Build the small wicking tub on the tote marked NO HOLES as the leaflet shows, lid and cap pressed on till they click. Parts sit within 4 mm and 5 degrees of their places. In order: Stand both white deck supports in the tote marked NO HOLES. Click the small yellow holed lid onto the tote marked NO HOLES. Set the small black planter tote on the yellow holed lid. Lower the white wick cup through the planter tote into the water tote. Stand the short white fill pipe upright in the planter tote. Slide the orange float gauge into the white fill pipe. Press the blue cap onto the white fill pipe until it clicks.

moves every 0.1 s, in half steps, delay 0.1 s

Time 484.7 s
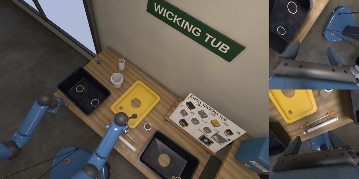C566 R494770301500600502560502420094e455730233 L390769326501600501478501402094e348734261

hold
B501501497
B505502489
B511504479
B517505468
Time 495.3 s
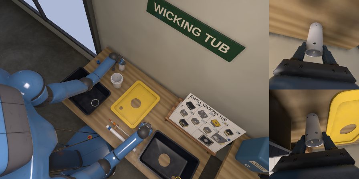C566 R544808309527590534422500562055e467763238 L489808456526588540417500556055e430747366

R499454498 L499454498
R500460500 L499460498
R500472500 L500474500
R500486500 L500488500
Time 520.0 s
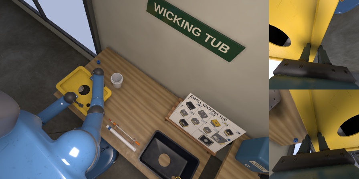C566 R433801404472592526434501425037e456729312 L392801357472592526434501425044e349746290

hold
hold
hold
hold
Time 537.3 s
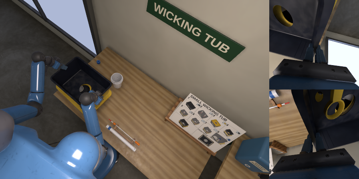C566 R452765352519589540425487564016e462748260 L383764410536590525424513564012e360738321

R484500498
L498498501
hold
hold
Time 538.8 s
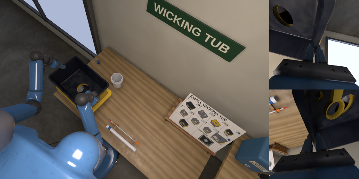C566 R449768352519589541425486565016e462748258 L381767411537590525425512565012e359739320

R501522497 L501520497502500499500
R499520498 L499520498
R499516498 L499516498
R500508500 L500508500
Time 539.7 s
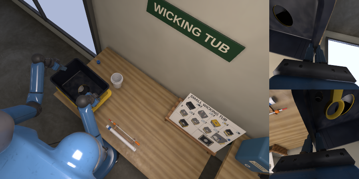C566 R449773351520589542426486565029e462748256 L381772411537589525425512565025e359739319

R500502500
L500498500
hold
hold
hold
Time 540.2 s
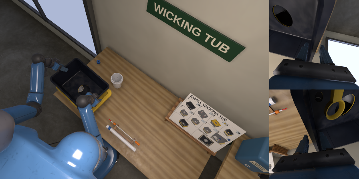C566 R449773351520589542426486566040e463748256 L381772411537589526425512565040e359739318

R500476500 L500478500
R503452501499498498496 L498454501500502500500
R520436506498492496500 L484442503504506505500
R540430517495484493500 L463442501506508508500
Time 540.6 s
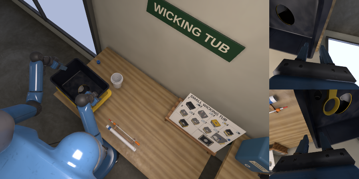C566 R451764352520589542424487563039e461748260 L379764411536589526426510567040e359738321

R561442534492476492500 L434460494505510507500
R573466553493472494500 L412484488504512505500
R574492570497474499500 L409504487504512505500
R568510579499478503500 L418514488505510507500
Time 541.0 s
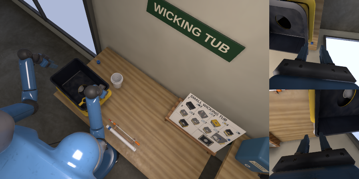C566 R467756365513590541412492546036e462746272 L360759409534590527433503574040e353738321

R560526583499478503500 L439516490503506507500
R556538582501476502500 L462512493502502505500
R551552580500476500500 L481508495
R546564574499476498500
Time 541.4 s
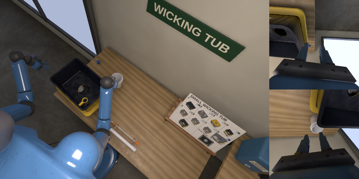C566 R478764381505591542406491532036e467743284 L352761407532590528434500575040e350739319

R541572569499478498500
R538574566499482498500
R530568559499484498500
R524560549497486499500
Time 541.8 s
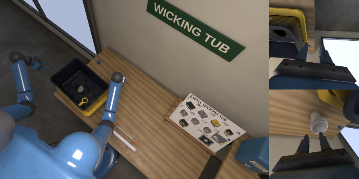C566 R488781397500591541402492516036e472738294 L352762408532591528434500575040e350739319

R519548538497490497500
R514536527499492498500
R506520513
R499506503
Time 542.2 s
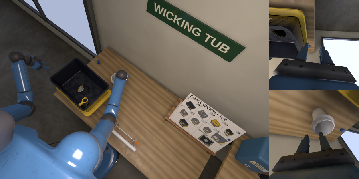C566 R491788402498592540401493511036e474734301 L353762408532591528434500575040e350739319

hold
hold
R500500500
hold
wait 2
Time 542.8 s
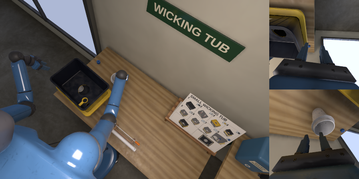C566 R491788402498592540401493511036e474734301 L352762408532591528434500575040e350739319

L500500500
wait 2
R499516507
R498534516
R498544521
R498548521
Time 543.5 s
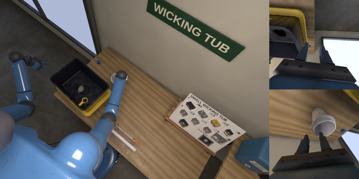C566 R490794405498592540401493511036e474732304 L352762408532591528434500575040e350739319

R499542518
R499530512
R498516505
hold
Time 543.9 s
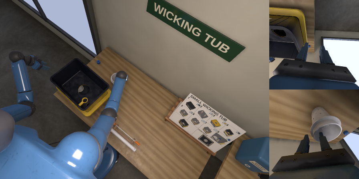C566 R490801408498592540401493511036e475729309 L352762408532591528434500575040e350739319

hold
R502498499500500500464
hold
hold
R499500498
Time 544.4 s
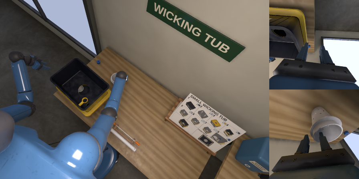C566 R490801408498592540401493511035e475728309 L352762408532591528434500575040e350739319

hold
hold
hold
hold
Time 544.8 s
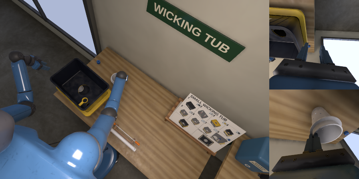C566 R490801408498592540401494511004e475729309 L352762408532591528434500575040e350739319

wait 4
R499500503
hold
hold
hold
R499478498
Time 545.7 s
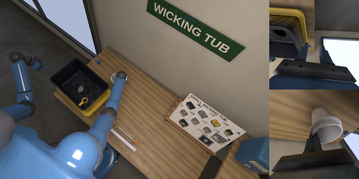C566 R490801409498592540401494511004e475728309 L352762408532591528434500575040e350739319

R499454498
R496430500502496499500
R488412499502494499500
R481402497502492499500
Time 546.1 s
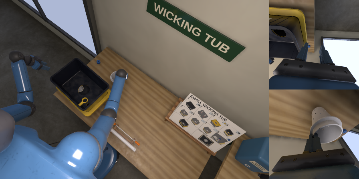C566 R489787408498591541401494509004e474731306 L353762408532591528434500575040e350739319

R478400499504490498500
R473398499505488498500
R471398498505486498500
R471398498505486498500
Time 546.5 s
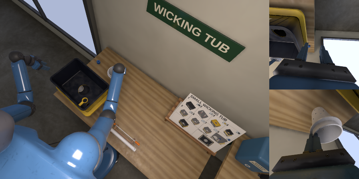C566 R483764408496590543400496500004e472731306 L352762408532591528434500575040e350739319

R469398498505484498500
R463400496506484499500
R458404494506482499500
R452408490506480499500
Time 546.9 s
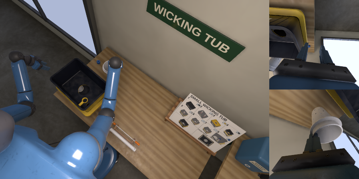C566 R475743407492588547401498487004e471729309 L352762408532591528434500575040e350739319

R442414486507480501500
R425430478506476504500
R415448472504474505500
R408472464502476504500
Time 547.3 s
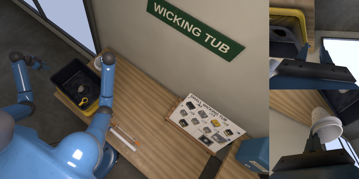C566 R460727402482586548405497470004e467727312 L352762408532591528434500575040e350739319

R404496459498476505500
R406522460495476502500
R411542462492474501500
R419560470490474498500
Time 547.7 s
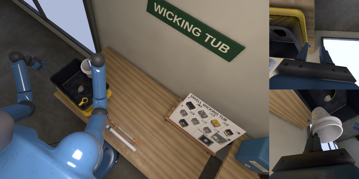C566 R439731393472587541412494453004e460730308 L352762408532591528434500575040e350739319

R429574477491474495500
R437580482490476493500
R446584482490478493500
R459580487493484494500
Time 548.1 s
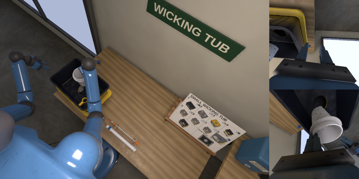C566 R425748389470591529422494438004e455733303 L352762408532591528434500575040e350739319

R474572492497490497500
R487556495
R497538497500498500500
R502518499
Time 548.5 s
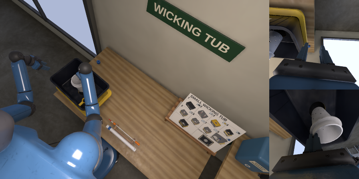C566 R421761388470592526425494434004e454735299 L352762408532591528434500575040e350739319

hold
R500498500
hold
R500502500
R502520499
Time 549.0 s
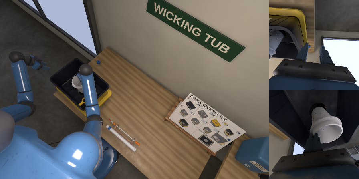C566 R421763388470592526425494434004e454735299 L352762408532591528434500575040e350739319

R501544497
R501568497
R502584499
R502590499
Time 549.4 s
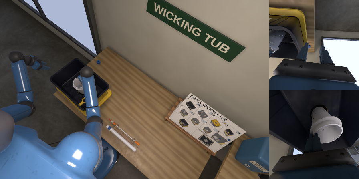C566 R421777388470592526425494434004e455737296 L352762408532591528434500575040e350739319

R500588500
R499574498
R499558498
R499542498
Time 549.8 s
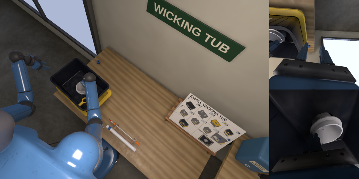C566 R421792388470592526425494434004e455738294 L352762408532591528434500575040e350739319

R500528500500500500522
R502514499
hold
hold
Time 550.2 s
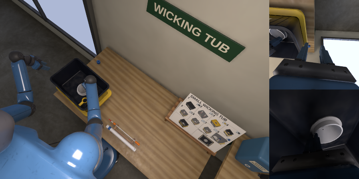C566 R421798388470592526425494434004e455738294 L352762408532591528434500575040e350739319

R500500500
hold
hold
hold
R499476498
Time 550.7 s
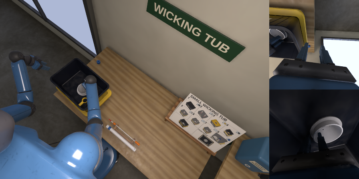C566 R421798388470592526425494434026e455738295 L352762408532591528434500575040e350739319

R503452497502500499520
R511430486500500496500
R521416473501500493500
R536414458501500488500
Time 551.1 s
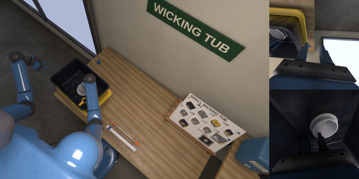C566 R423786386472592526425496434026e456739291 L352762408532591528434500575040e350739319

R548420444501500487500
R554428435502500484500
R556436429503500481500
R558446424505500481500
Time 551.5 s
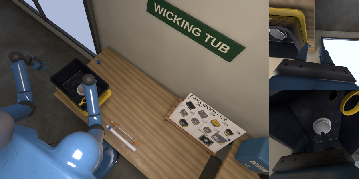C566 R433769373482594529425506434046e458743282 L352762408532591528434500575040e350739319

R559454420505500482500
R558466413505498482500
R557482407505496481500
R554506404502498479500
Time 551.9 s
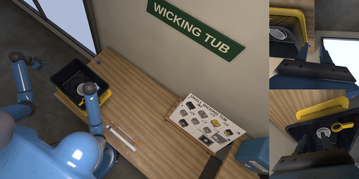C566 R447759352496594533428520434046e461747266 L352762408532591528434500575040e350739319

R546530406496500480500
R537556414489500481500
R526578425485502480500
R519590435482502479500
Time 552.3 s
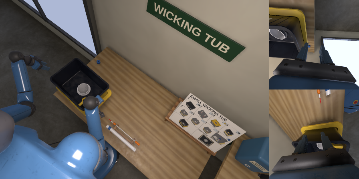C566 R455768335508595529431526433046e465748246 L352762407532591528434500575040e350739319

R516596443482502479500
R512598449482502479500
R511598449482500479500
R511596449482500479500
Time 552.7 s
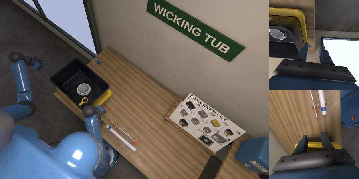C566 R458790323524596515434528430046e469746238 L352762408532591528434500575040e350739319

R510594452482500479500
R506584460484500483500
R505570467487500486500
R506556473491500489500
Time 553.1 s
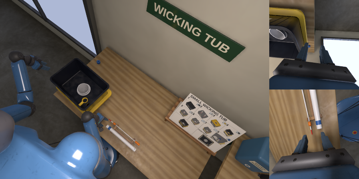C566 R460810313538593503438528426046e470746239 L352762408532591528434500575040e350739319

R504544479492502491500
R501524488
hold
hold
